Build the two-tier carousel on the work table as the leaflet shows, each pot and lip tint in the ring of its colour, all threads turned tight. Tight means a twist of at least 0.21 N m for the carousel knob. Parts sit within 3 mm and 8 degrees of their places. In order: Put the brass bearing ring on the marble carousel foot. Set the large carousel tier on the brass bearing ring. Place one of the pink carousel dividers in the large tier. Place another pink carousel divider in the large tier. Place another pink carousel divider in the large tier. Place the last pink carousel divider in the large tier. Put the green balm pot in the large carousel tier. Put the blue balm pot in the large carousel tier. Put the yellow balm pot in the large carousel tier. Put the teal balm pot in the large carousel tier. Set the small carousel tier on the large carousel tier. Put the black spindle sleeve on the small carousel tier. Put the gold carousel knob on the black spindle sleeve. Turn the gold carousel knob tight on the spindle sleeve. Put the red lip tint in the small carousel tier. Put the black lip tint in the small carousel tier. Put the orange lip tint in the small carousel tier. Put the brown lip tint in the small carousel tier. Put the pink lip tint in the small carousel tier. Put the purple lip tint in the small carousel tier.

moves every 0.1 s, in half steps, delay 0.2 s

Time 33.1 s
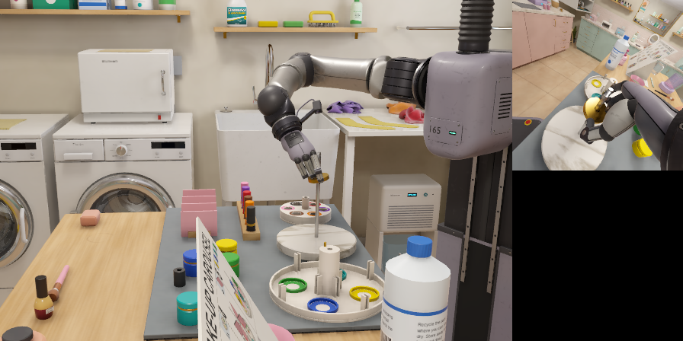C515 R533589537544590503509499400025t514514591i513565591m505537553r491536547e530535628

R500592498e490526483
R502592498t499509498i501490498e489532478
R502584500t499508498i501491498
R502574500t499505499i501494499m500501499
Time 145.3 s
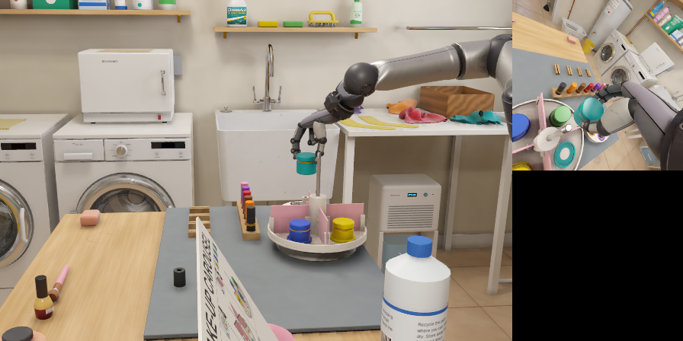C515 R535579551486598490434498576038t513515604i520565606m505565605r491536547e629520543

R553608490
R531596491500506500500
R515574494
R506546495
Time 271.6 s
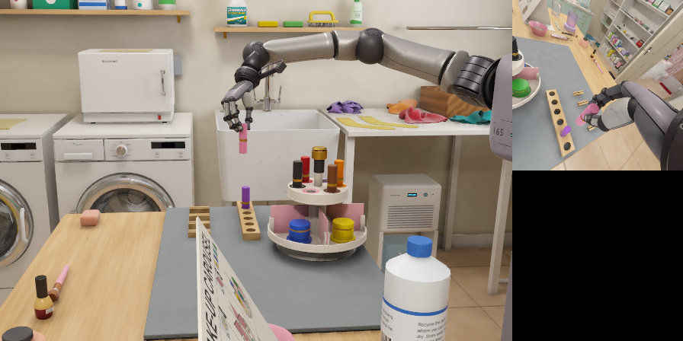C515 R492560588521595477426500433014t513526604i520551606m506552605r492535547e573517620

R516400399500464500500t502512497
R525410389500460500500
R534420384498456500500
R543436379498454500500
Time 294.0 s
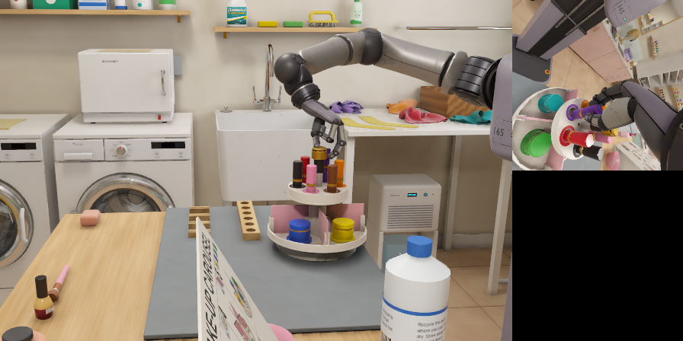C515 R537572548490597477591499458012t513527604i520551605m506553605r491536547e570519617

R502504498
R502506498
hold
R500506500
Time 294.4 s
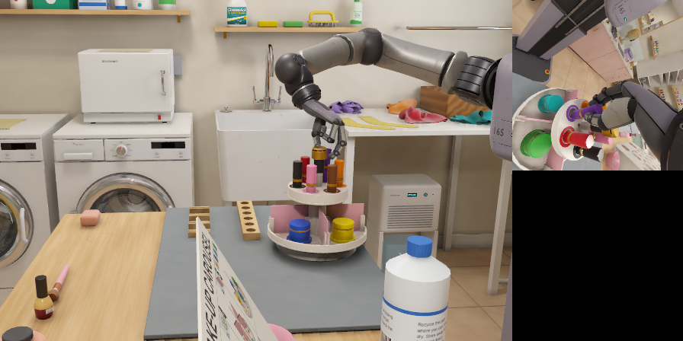C515 R538572548490597477591499457012t513527604i520551605m506553605r491536547e570519617

hold
hold
R498506498
hold
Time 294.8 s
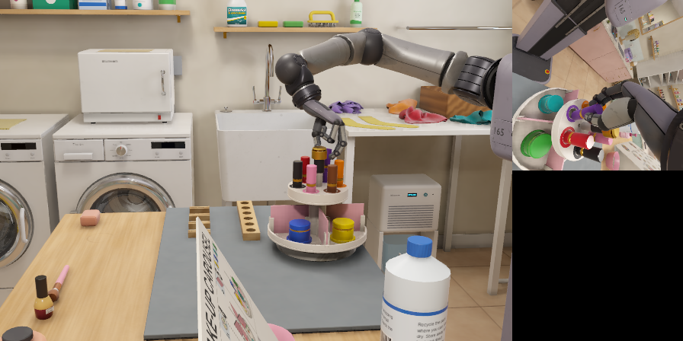C515 R538572549490597477591499457012t513527604i520551605m506553605r491536547e570519617

R500506498
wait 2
R497506496
R497504494
R501502494
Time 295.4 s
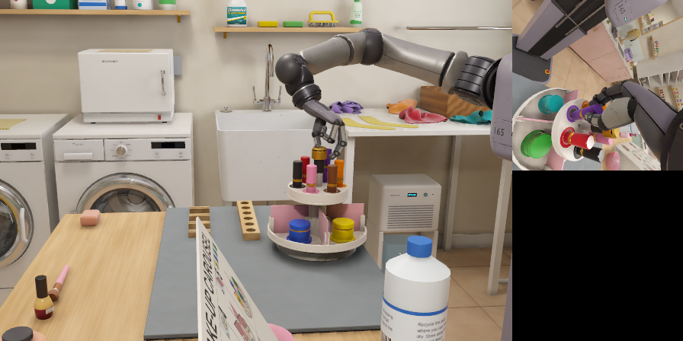C515 R538572549490597477591499458012t513527604i520551605m506553605r491536547e570519617

hold
R503502495
R503500493
hold
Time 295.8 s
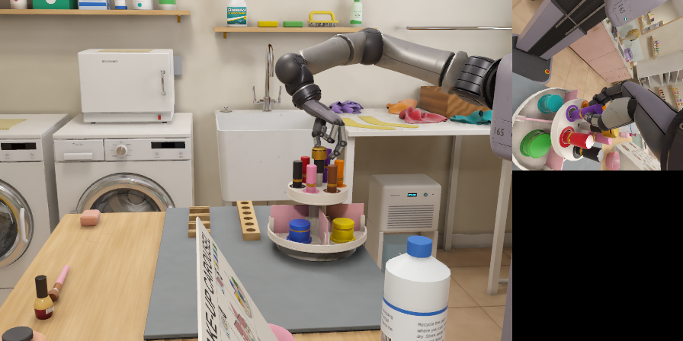C515 R538572548490597477591499457012t513527604i520551605m506553605r491536547e570519617

R505500493
R505500493
R503500493
R501498494
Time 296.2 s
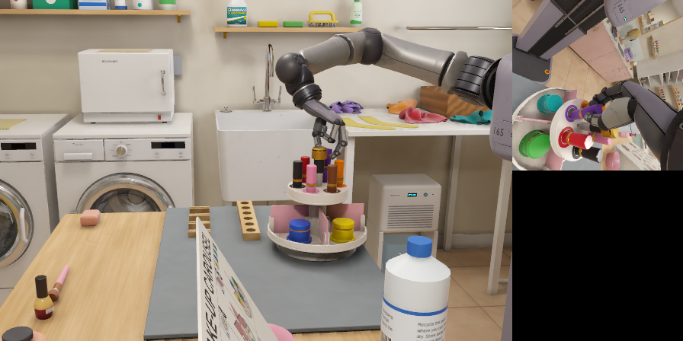C515 R538572548490597477590499457012t513527604i520551605m506553605r491536547e570519617

R501498494
R503502493
R503504495
R504504497
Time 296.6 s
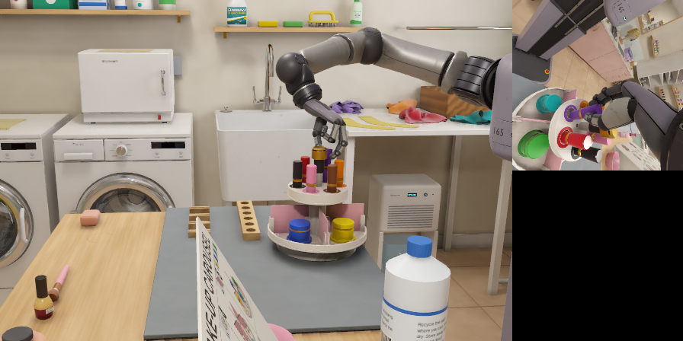C515 R538572547490597478590499457012t513527604i520551605m506553605r491536547e570518617

R502506500
R502504500
R501502496
R499500494
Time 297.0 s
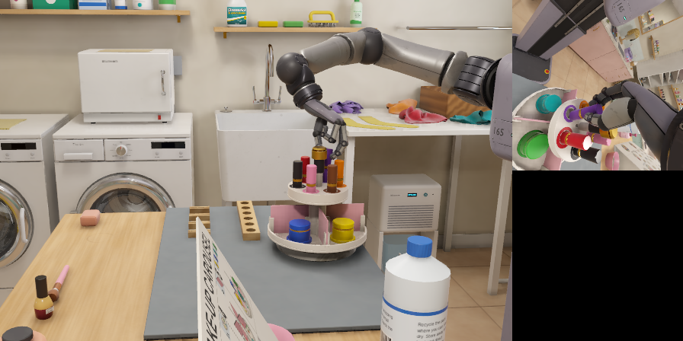C515 R538572547490597477590499457012t513527604i520551605m506553605r491536547e570518617

hold
R497500494
R497500494
R499500496
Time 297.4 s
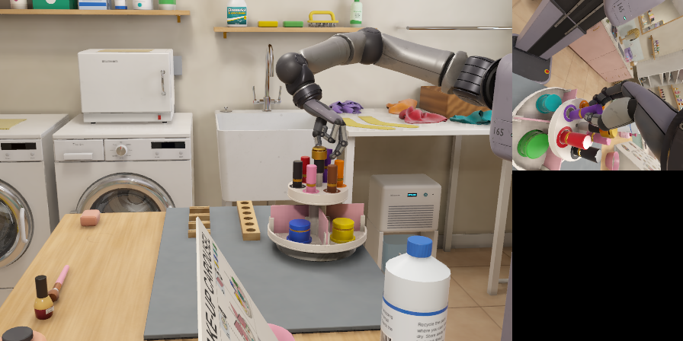C515 R538572547490597478590499457012t513527604i520551605m506553605r491536547e570518616

R500498498
R500498500
R500502500
hold
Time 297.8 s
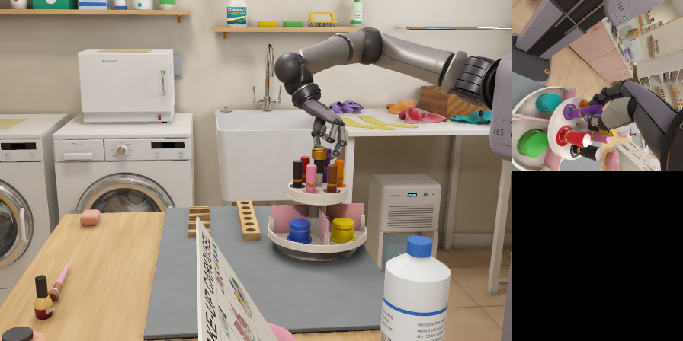C515 R537572547490597478590499457012t513527604i520551605m506553605r491536547e570518616

R502504498
R502506498
hold
hold
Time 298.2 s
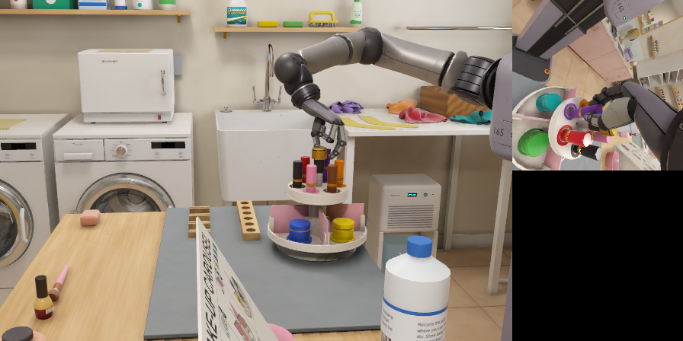C515 R537572547490597477590499457012t513527604i520551605m506553605r491536547e570518616

R500504500
R498502500
R498502498i499493499m499488495
R498500498
R498498500
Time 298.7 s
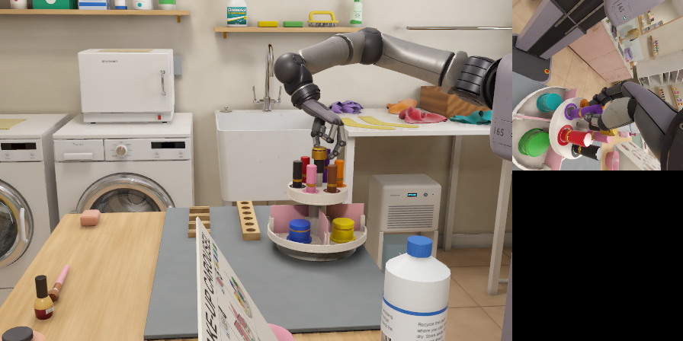C515 R537572547490597477590499457012t513527604i520551605m506553605r491536547e570519616

R498500502
R496500503500500502500
R498498502
R500500502
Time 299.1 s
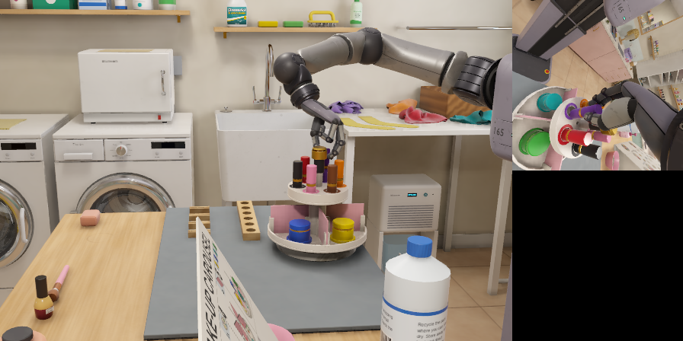C515 R537572548490597477591499458012t514527604i520551606m505553605r491536547e570519616

R500504500
hold
R502506498
hold
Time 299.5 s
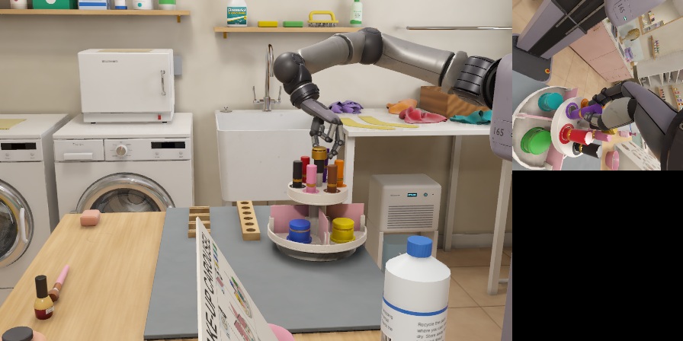C515 R537572548490597477591500458012t514527604i520551606m505553605r491536547e570518616

R502504498
R502502500
R500500502
R500502500
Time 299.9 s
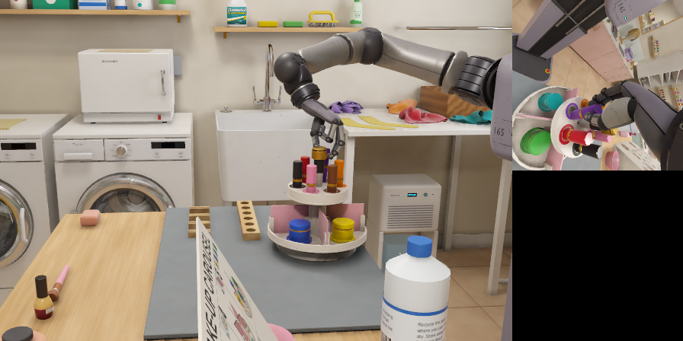C515 R537572548490597477591500458012t514527604i520551606m505553605r491536547e570519617

R502500500
R504500499
Rt500519493i498492497
R502504500
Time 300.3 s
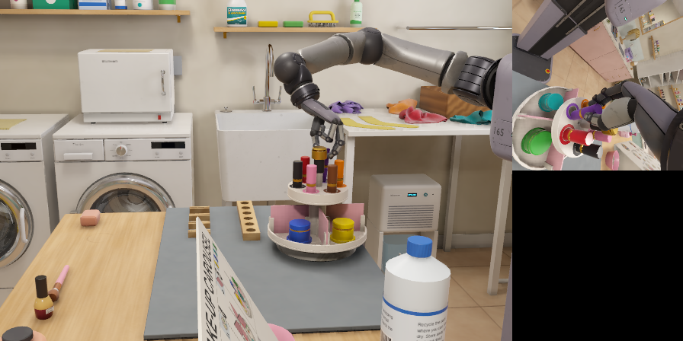C515 R537572548490597477591500458012t514527604i520551606m505553605r491536547e570518617

hold
R502504500
R502506498
hold
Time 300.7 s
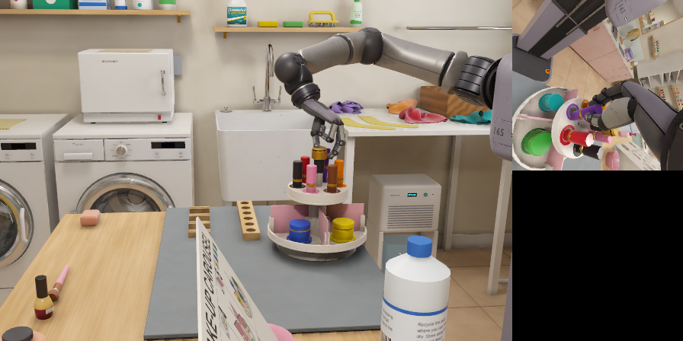C515 R537572549490597477591500458012t513527604i520550605m505553605r491536547e570519617

R498506500
R498506500
R498508500
hold
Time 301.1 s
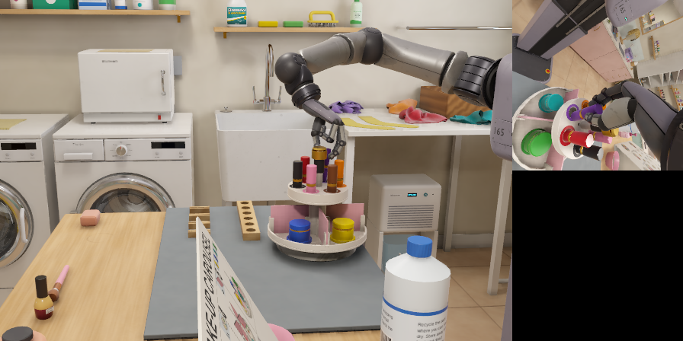C515 R537572549490597477591500458012t512527604i520550605m505553605r491536547e570519617

R500506498
R500506498
hold
hold
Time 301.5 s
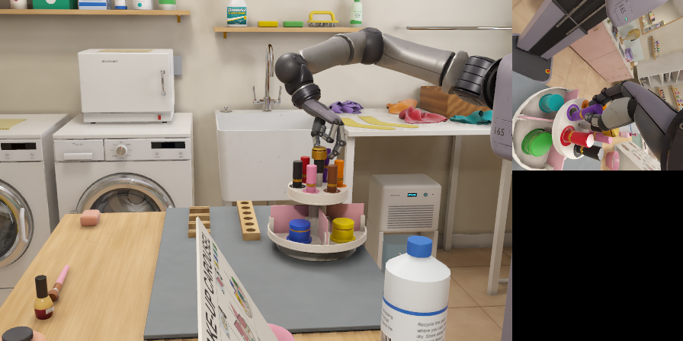C515 R537572549490597477591500458012t512527604i520550605m505553605r491536547e570519617

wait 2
R500502498
R500504498
hold
R500506498
hold
R500508498
R502506498
R502504498
R500504500
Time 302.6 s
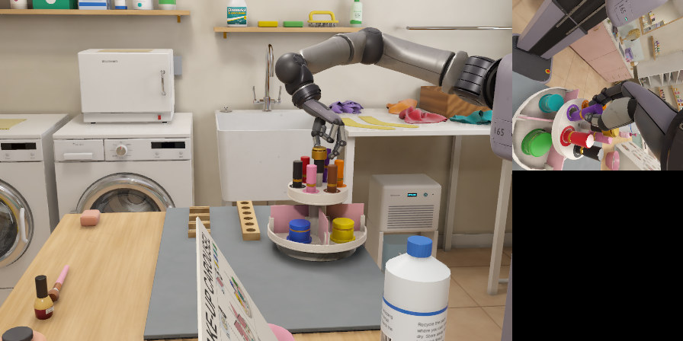C515 R538572549490597477591500458012t512527604i520550605m505553605r491536547e570519617

hold
R498506498
hold
R500506498
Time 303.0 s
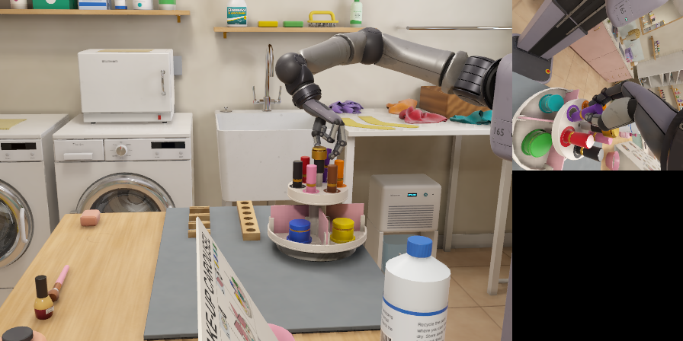C515 R538572549490597477591500458012t512527604i520550605m505553605r491536547e570519618

R504504497
R502504498
R499504496
hold
R500506498
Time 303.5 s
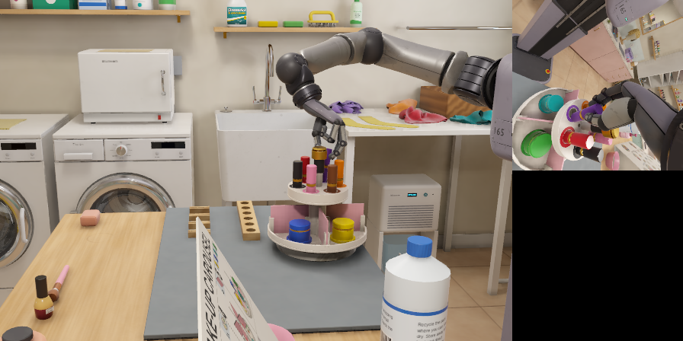C515 R538572549490597477591500458012t512527604i520550605m505553605r491536547e571518618

R500508498
hold
R504504497t503518494i499492497
hold
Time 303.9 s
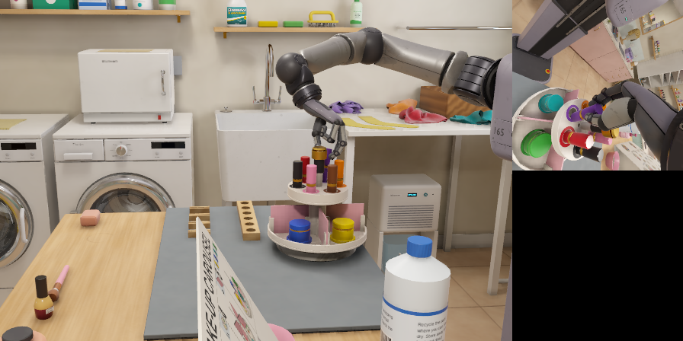C515 R538572549489597477591500458012t512527604i520550605m505553605r491536547e570518617

hold
R500504498
hold
hold
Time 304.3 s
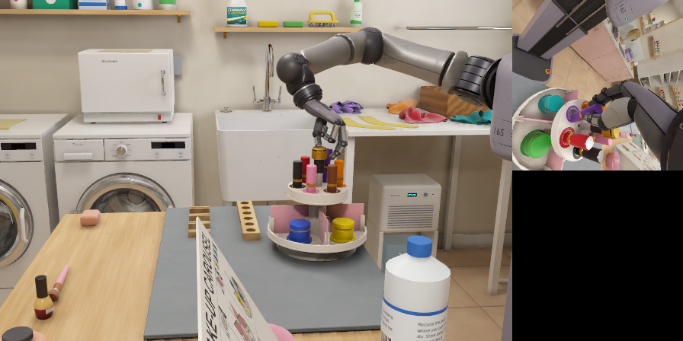C515 R538572549489597477591500458012t513527604i520550605m505553605r491536547e571518618

R500498498
R500494498
R499488496504500497500
R501482496505500495500
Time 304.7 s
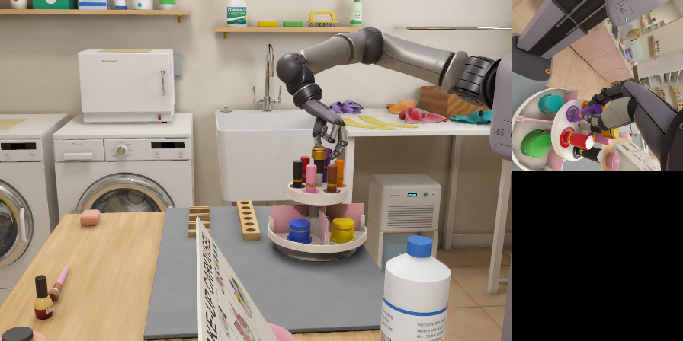C515 R538572549489597477591500458012t513527604i520550605m505553605r491536547e571518618

R501480494511500490500
R501484492516500488500t501520493m499489495
R499490490522500483500
R498496488524500482500
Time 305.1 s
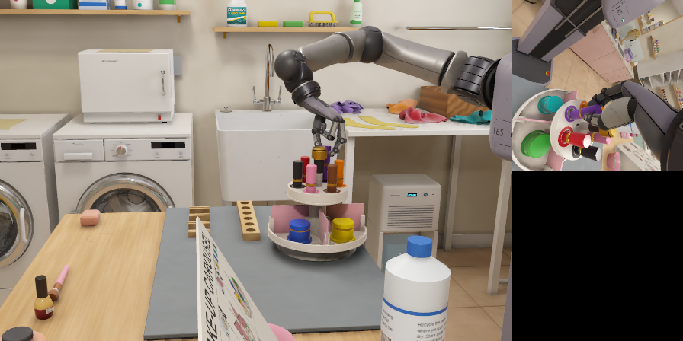C515 R538570548493598481591498458012t514527605i520550605m505552605r491536547e569517614

R499498490520500485500
R499498492516500488500
R501498496511500492500
hold
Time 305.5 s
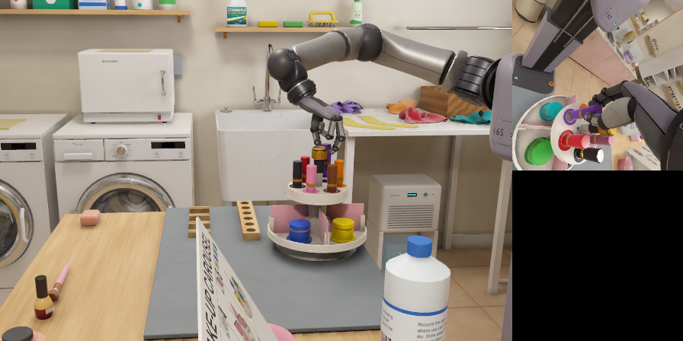C515 R537569547502600492590495457012t514527604i520550605m504552605r491536547e567516607

hold
hold
R502500498
R502500498498500502500
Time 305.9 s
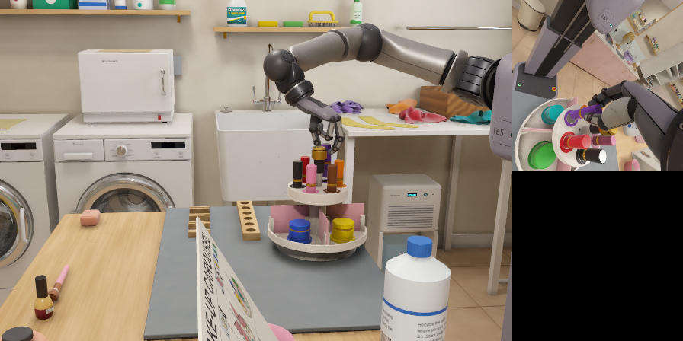C515 R537569547504600496590494457012t514527604i520550605m504552605r491536547e566516605

R500502498495500507500
R502502500493500509500
R502502502493500509500t500519493
R502506502495500507500
R502510500
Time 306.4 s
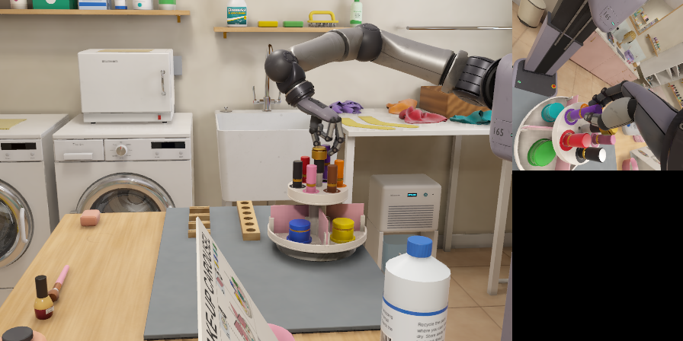C515 R537570547501600493590496457012t513527604i520550605m504552605r491536547e567516607

R502512498
R502514498
R502514500
R504514499
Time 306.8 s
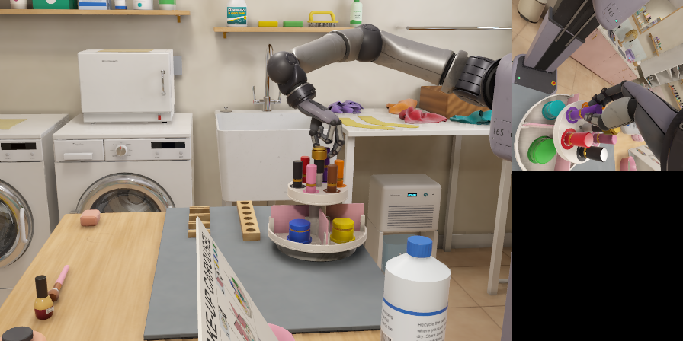C515 R537572547499600492590497457012t513527604i520550605m504552605r491536547e567516608

R504514499
R504514497
R502514498
R502514498
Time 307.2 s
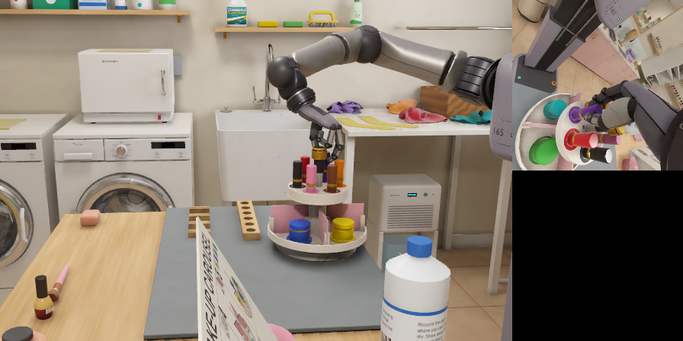C515 R537574547499600492590497457012t513527604i520550605m504552605r491536547e567517608

R502510500
R502506500
hold
hold
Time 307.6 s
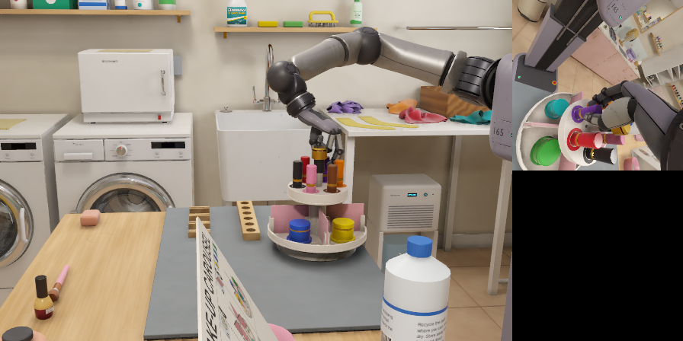C515 R537576547499600492590497457012t513527604i520550605m504552605r491536547e566518608

R502500498t499517494m500490496
Rt500508498i499497499m500496499
R502498498t500499500i500501500m500501500
R502496498t500498500i500502500m500502500
R502484498t500497500i500503500m500503500
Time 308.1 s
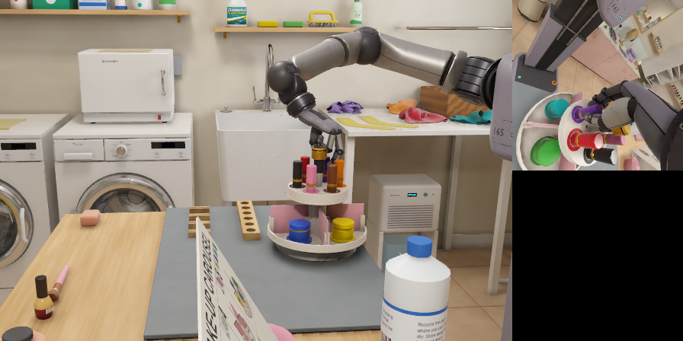C515 R537576547499600492590497457013t513527605i520550605m504553605r491536547e566518608

R502468498t500501500i500500499m500499500
R504444497t500498500i500502500m500502500
R509424493502500500500t500490500i500511500m500510500r500499503
R518406485504500499500t500481500i500520501m501519500r500499504
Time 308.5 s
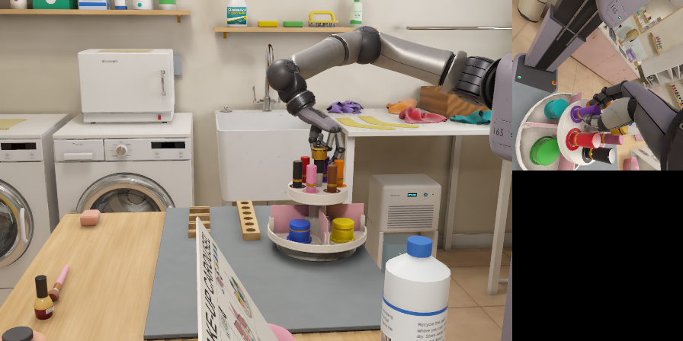C515 R537573547499600492590497457017t513525605i520552605m504555605r491536547e567516608

R527394478506500499500t500475500i500526500m501525500r500499504
R536388471508500499500t500473499i500527499m501526500r500499505
R540388468508500499500r500499504
R538398468508500499500r500499504e513460480
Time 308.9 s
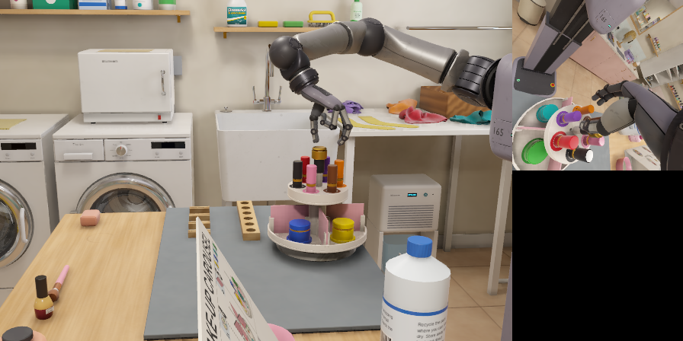C515 R539559545499600494590498457059t512504605i520575606m505576606r492535551e569510607

R535412473508500499500e511466480
R529432478e508474483
R524452482506500499500e508480485
R516470488t501499500
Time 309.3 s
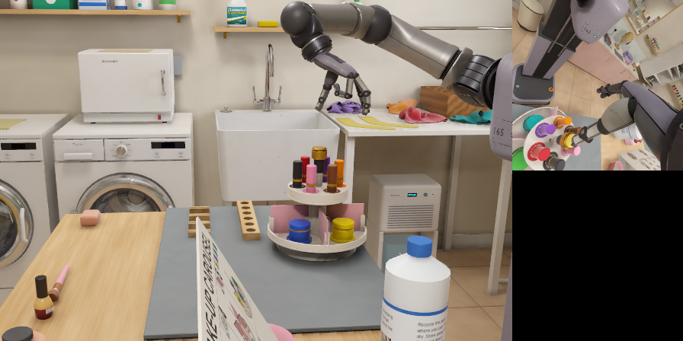C515 R545542540500600499590499457081t513490603i520589604m505590606r492534556e571504603

R511486492
Rt500499500
R504498497t499500500
hold
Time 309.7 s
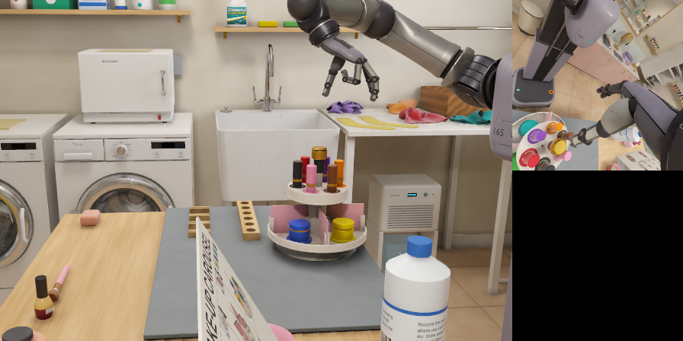C515 R547538539500600500590500457081t513489603i520589604m505590606r492534556e572502602

hold
hold
hold
hold
